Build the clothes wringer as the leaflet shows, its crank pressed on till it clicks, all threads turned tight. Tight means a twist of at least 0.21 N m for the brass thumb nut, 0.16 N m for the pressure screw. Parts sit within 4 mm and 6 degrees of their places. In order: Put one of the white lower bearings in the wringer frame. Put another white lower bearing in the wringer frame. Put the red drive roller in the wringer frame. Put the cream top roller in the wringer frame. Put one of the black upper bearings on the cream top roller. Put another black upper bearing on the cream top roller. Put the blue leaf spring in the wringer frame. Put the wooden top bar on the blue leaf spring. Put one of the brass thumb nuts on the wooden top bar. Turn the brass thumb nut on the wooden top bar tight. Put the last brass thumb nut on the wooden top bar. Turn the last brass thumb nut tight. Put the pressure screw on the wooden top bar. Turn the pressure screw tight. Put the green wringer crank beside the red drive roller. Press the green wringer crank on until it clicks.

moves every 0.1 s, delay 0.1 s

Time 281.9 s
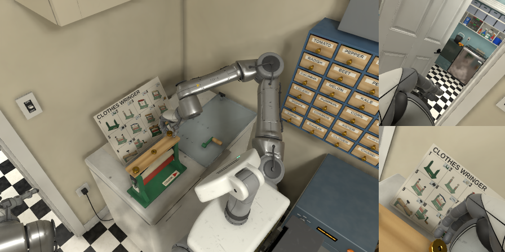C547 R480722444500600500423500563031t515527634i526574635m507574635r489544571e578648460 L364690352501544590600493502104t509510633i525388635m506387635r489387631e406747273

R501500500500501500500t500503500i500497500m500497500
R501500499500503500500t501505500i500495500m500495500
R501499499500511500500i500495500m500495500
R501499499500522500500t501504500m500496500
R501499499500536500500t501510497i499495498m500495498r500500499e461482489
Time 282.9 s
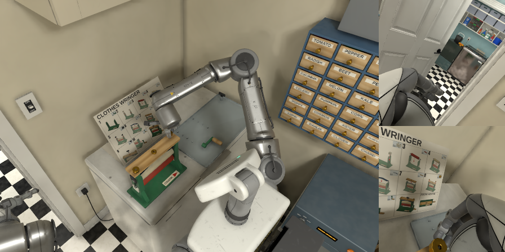C547 R480722444499600500526500597018t516534634i525569635m507567634r489544567e547639451 L364690352501544590600493503104t509510633i525388635m506387635r489387631e406747273

R500499501500554500500t502523492i498486496m499490496r500500497e463507491
R500499501500554500500t501519494i498489497m499492497r500501497
R501499501500554499500t500514496i499492498m500494498r500501497
R501499501500554499500t500510497i499494498m500496498r500501497e484515504
R501499501500554500500t499507498i499495499m500498499
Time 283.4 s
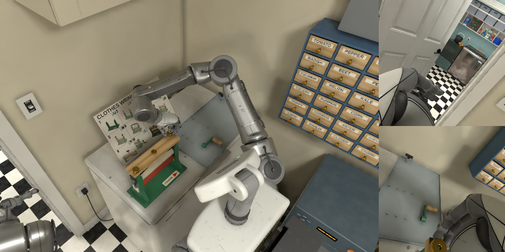C547 R480722444500600500596500528019t516533634i526569636m507568635r489545562e533644449 L364690352501544590600493503104t509510633i525388635m506387635r489387631e406747273

R502499501500553501500t499505499i499496499m500498499r500501498
R502499501499554500500t499506498i499494498r500502499e506513511
R502499501499554500500t499509498m500497499
R502499501500554501500t499510497
R502499501500554501500t500513496i499493498m500495498e529504514
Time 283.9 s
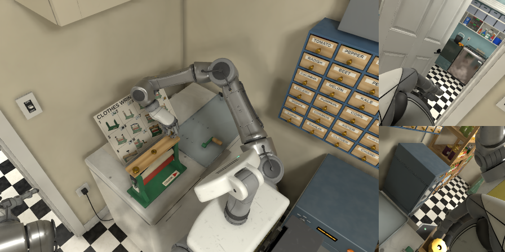C547 R480722444500600501575501434020t516532634i525569635m507568635r489547560e539649455 L364690352501544590600493502104t509510633i525388635m506387635r489387631e406747273

R502499500499554501500t500515496i499491498m500494498
R502499500499554501500t500516495i499490497m500493497e543508516
R503498500499555501500t500517495
R503498500499555501500t500516495i499492497m499495498
R503499500499554502500t500515496i499493498e552502505
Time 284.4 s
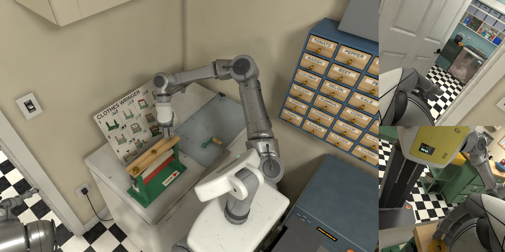C547 R480722444501600501482501402019t516532634i526568635m507567635r489547560e562650461 L364690352501544590600493502104t509510633i525388635m506387635r489387631e406747273

R503498500500554502500t500514496m500496499e550502502
R503498499500554501500t500514496e545500498
R502499499499551501500t499513496e537500496
R502498499499532502500t499512496i498493498
Rt499512497i498494499m500497499
